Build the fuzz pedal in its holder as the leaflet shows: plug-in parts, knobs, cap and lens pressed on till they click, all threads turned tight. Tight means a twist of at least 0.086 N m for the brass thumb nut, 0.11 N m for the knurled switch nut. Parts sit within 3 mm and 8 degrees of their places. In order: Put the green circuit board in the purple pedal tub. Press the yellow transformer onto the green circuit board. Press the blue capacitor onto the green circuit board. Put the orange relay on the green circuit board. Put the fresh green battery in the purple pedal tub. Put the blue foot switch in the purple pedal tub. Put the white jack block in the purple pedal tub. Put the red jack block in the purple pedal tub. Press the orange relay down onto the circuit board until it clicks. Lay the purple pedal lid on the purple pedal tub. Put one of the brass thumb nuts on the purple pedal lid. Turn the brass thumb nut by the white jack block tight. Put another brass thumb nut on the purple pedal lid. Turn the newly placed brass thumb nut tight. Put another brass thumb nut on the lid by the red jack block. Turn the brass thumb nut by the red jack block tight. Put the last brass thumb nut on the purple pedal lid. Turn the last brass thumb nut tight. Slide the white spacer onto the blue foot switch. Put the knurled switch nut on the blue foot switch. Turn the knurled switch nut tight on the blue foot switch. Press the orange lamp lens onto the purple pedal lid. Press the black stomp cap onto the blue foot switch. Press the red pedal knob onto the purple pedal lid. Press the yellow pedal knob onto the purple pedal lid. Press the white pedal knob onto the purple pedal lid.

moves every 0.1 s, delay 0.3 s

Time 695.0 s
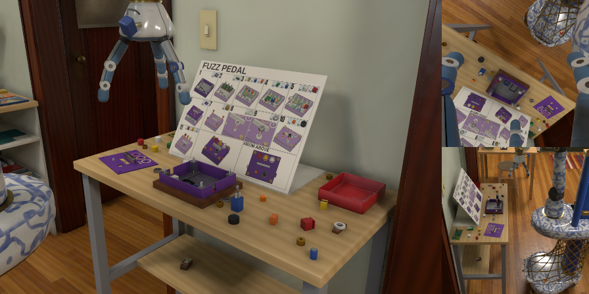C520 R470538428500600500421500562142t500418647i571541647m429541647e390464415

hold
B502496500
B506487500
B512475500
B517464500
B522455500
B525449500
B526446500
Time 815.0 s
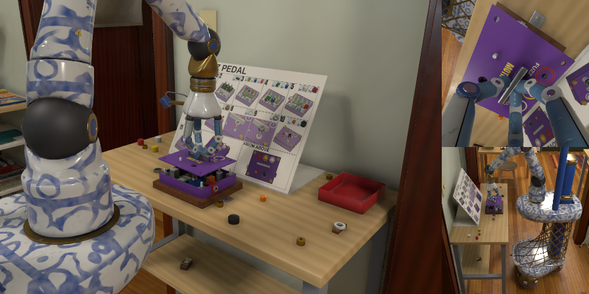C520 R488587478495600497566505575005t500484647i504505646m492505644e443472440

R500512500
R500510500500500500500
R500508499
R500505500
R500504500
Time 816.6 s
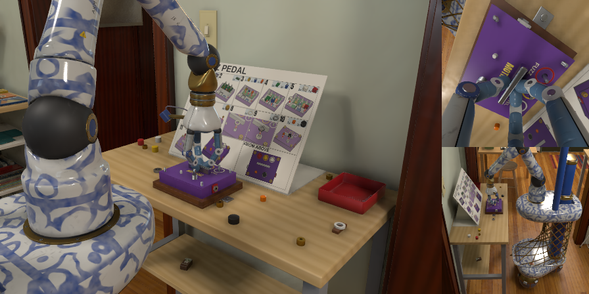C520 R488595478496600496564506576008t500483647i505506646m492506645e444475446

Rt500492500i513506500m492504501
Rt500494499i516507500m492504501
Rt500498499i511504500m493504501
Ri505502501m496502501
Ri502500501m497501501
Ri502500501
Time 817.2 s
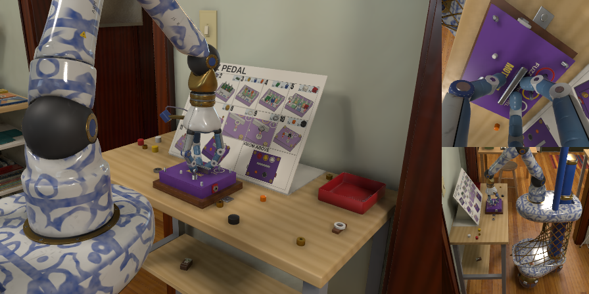C520 R488595478496600496564506576027t500475647i518511646m484510645e444475446

Ri502500501
Rm498501501
hold
R499495500i502500501m498501501
R499487501
R492483512500495500500i499500500
R481485529501487500500m500500499
R471490544502481500500
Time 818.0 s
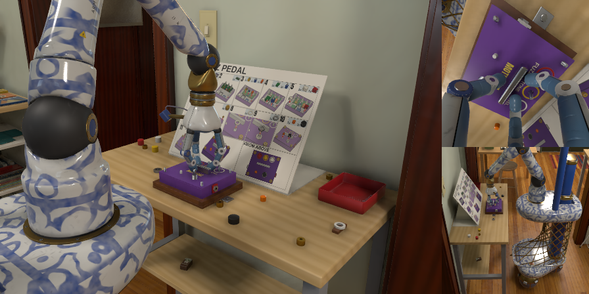C520 R488594478496600496564506577031t500476646i521512647m480512647e443474444

R465494551502478500500e486507515
R463497554502477500500e485511521
R462499556502476500500
R463501556502476500500
R463504555502476500500
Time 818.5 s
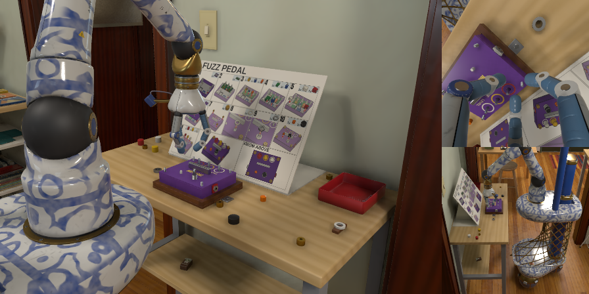C520 R474588498497600497539504592031t500476646i520512647m480512646e437476449

R463506555502477500500
R463509555502477500500
R465512551503478500500
R470515545503480500500
R478517534502485500500
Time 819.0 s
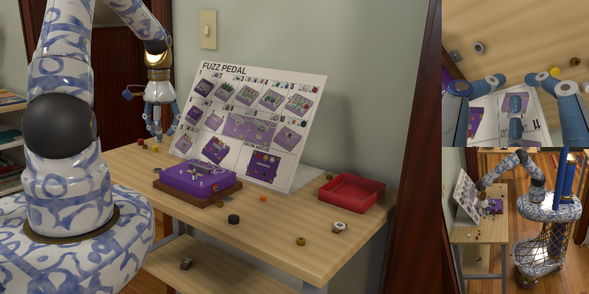C520 R453589528499600497495502600031t500476646i520512647m480512646e431488464

R487518521502491500500e494520515
R494514509
R498506503501499500500
hold
R501500500
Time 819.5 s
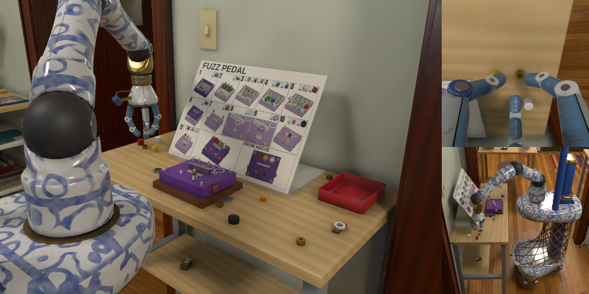C520 R441598546499600499468500595031t500476646i520512647m480512646e428500474

hold
R501503500t500504501i497498500m503498501
R500510500t500506498i491495496m507496497
R500514501t500501500i498499500m501499500
R500513500t500504498i495497498m504497498
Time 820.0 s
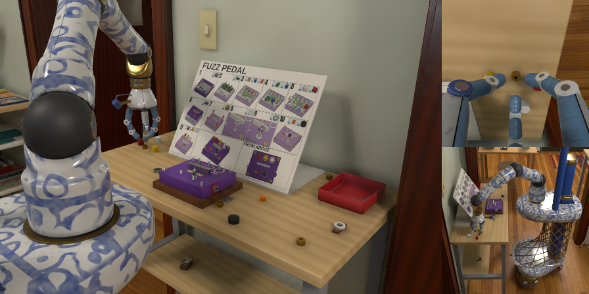C520 R440599546499600500468500595031t500476646i520512647m480512646e428500474

R500510500t500510496i488493494m512493494
R500508500t500501500i499499500m501500500
R500506500t500496503i506503503m495503503
Rt500493504i510506505m492505505
Rt500496502
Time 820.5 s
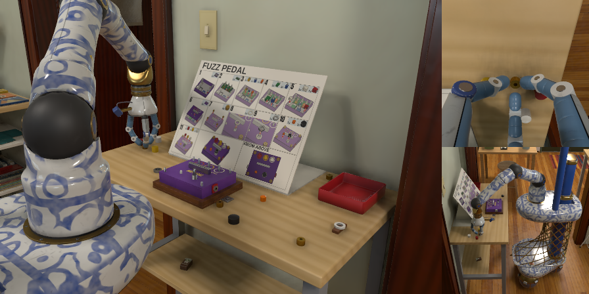C520 R440605547499600500468500595013t500484644i511507644m487507644e428503476

Ri502502501
Rt500498500i501501500
Rt500505500i496498500m505497500
hold
Rt500505500i496497500
Rt500506500i495497500m505497500
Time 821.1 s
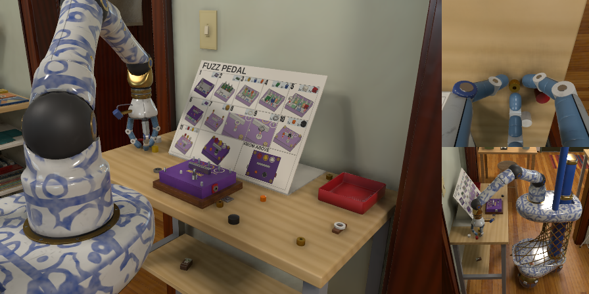C520 R440606547499600500468500595024t500480647i517510647m483510647e428504476

Rm505497500
Rt500501499i499500499m501499499
Rt500504498i495497497m505497497
Rt500507496i490495494m509495494
Ri491495495
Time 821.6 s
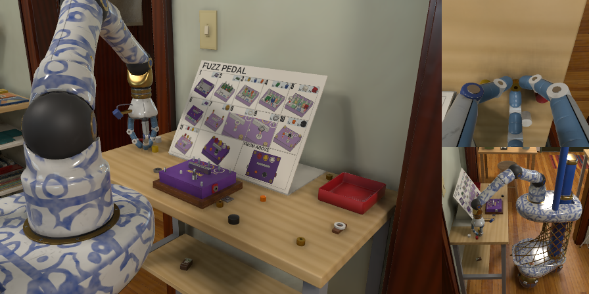C520 R440606547499600500468500595012t500487648i513507648m488507648e428503476

hold
Rm508496496
Ri492495496
hold
R500495499
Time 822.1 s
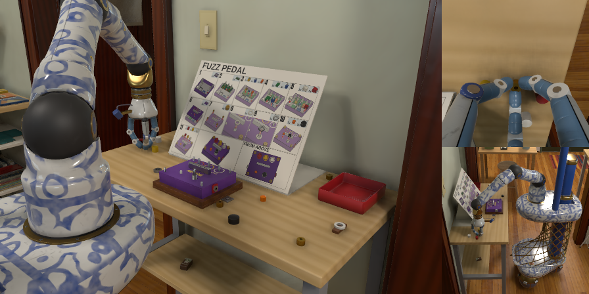C520 R440606547499600500468500595010t500488646i512507646m489506646e428504476

R501487498500499500500
R504478490500492500500
R508472477500480500500
R513472463500468500500
R518476452500459500500
R520482445499453500500
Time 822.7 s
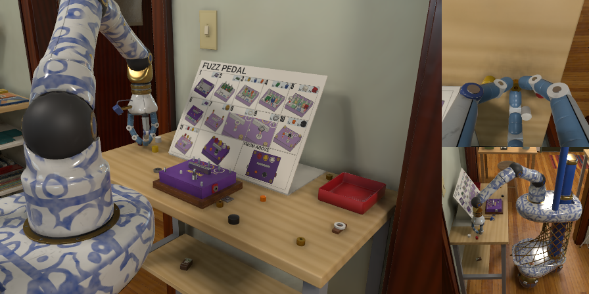C520 R442600544499600500459499591010t500488646i512507646m489506646e430496471

R520487442499450499500
R520491442499450499500
R520494442498450499500e513477461
R521497442498450499500e510481462
R521500442498450499500e509484462
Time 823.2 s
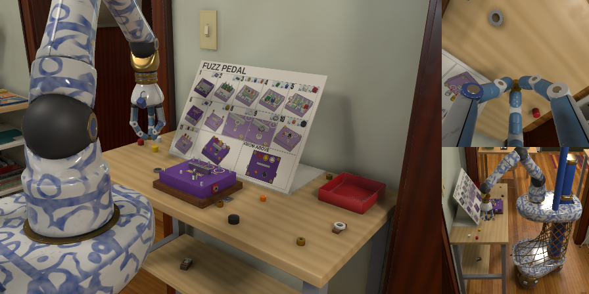C520 R451589517500600502406499533010t500488646i512507646m489506646e440476448

R520502445499454499500e506487465
R517504452499459499500
R513507463498468500500
R509509475498478500500
R505507486499488499500
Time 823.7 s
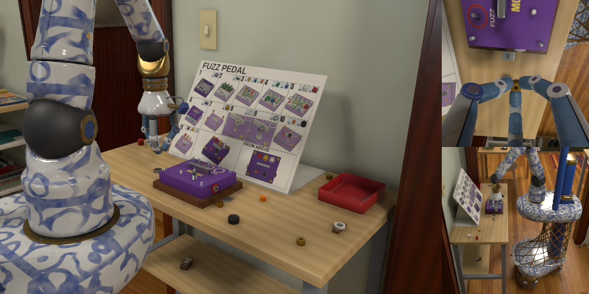C520 R463589486500600502415502447010t500488646i512507646m489506646e444468429

R502503494
R500500498500499500500
hold
Ri491495495m507497497
hold
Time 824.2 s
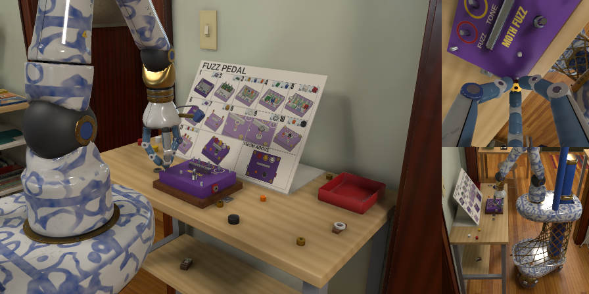C520 R466592477501600501434501425010t500488646i512507646m489506646e445467426

R500501500
R501502500499500501500
R501504500
R500506500
R499506499
